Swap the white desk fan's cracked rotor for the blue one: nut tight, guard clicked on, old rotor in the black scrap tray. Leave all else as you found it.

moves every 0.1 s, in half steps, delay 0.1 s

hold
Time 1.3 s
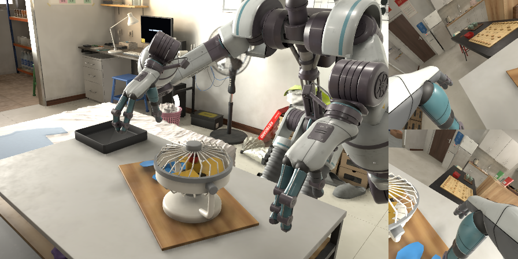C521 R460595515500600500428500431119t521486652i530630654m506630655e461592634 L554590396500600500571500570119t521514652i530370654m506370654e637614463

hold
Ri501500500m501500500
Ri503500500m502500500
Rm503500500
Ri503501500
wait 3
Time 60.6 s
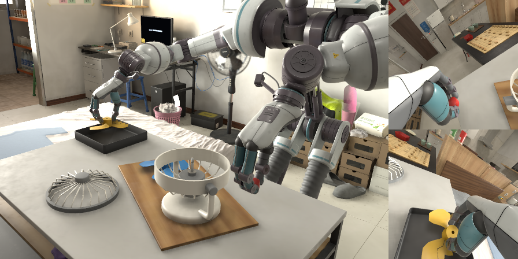C521 R412621600500600500405500468030t521531653i535582655m510582655e490566711 L534589414500600499566501575016t521461652i533425654m508425654e664507432

R509516500
R521538500
R522560501
R513566501
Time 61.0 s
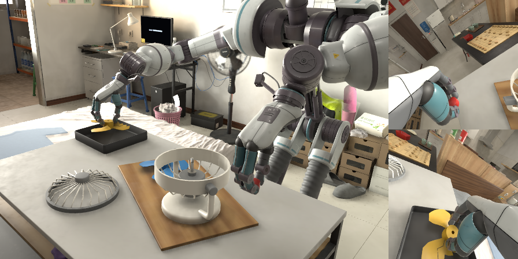C521 R414626600500600500405500468030t521531653i535582655m510582655e492570712 L534589414500600499566501575016t521461652i533425654m508425654e664507432

R504558500 Lt501481494i498512496m500510495
R500540500e504510497
R500520500
R500508500
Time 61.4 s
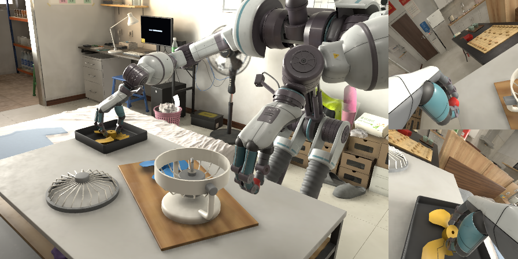C521 R415636600500600500405500468030t521531653i535582655m510582655e494572711 L534589414500600499566501575016t521462652i533425654m508426654e664507432

hold
hold
R499504502t504527492i497486496m499486495
R499500502t501508499i499496499m500496499
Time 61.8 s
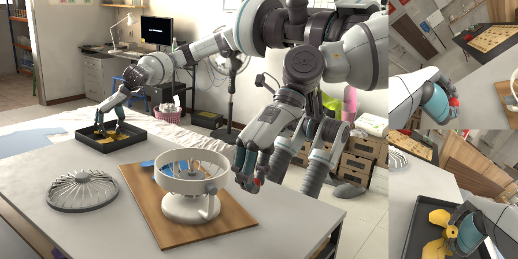C521 R415636600500600501405500468030t521531653i535582655m510582655e493572711 L534589414500600499566501575016t521462652i533425654m509426653e664507432

R500498500t500499500i500501500m500501500
hold
Ri500501500m500501500
R500490500t500500499m500501500
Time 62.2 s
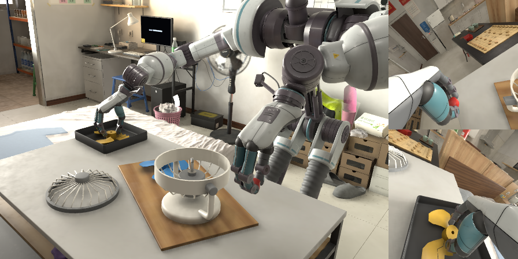C521 R415636600500600500405500468035t521529653i535584655m510584655e493572711 L534589414500600499566501575016t521462652i533425654m509426653e664507432

R503454499t500498500i500503500m500503500
R506420494t500494499i499507499m500508499
R522420476500496500500t500491500i499510500m500511499
R541444454500490500500t500493500i499509500e472466494
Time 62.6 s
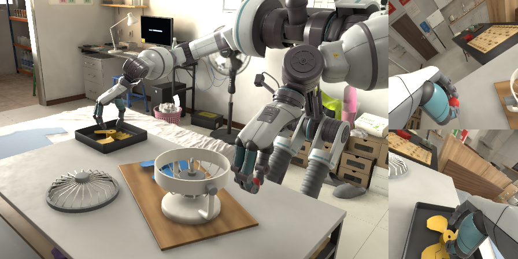C521 R417624598500600500406499467046t521524653i534591654m510591655e492569712 L534589414500600499566501575016t521462652i533425654m509426653e664507432

R558472432500486500500i499505500 Lm500509496
R567490420501484498500t500499500
R564498421501486498500e444456469
R558498432498488499500t500501500e454468468
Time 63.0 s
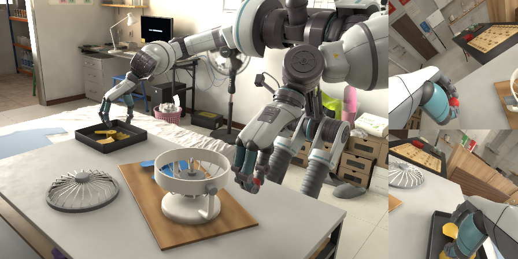C521 R429620583499600501409500458055t521520653i533595654m510595654e482561707 L534589414500600499566501575016t521462652i533425654m509425653e664507432

R556498435498488499500e477534462
R562500429498486499500e495592451
R568500421498484499500e495608438
R572498414500482500500e489594428
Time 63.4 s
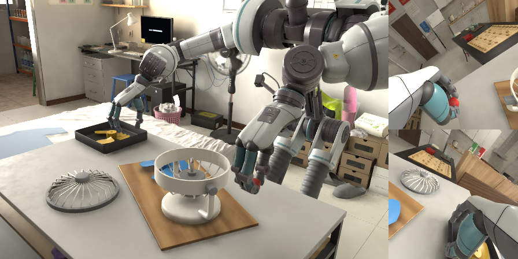C521 R442620569499600500414499450054t521521653i533595654m510595654e479573697 L534589414500600499566501575016t521462652i533425654m509425653e664507432

R573498412501482498500
R574498411500484500500
R575500413498484499500
R575498413498484499500
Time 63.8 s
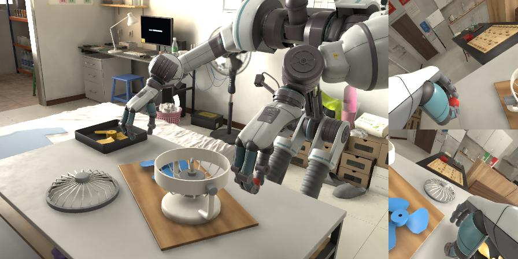C521 R457619551499600500420500440054t521521653i533595654m510595654e477591680 L534589414500600499566501575016t521462652i533425654m509425653e664507432

R575496413500482500500
R575498413500484500500
R571502416500484500500
R561514426501486498500e501544419
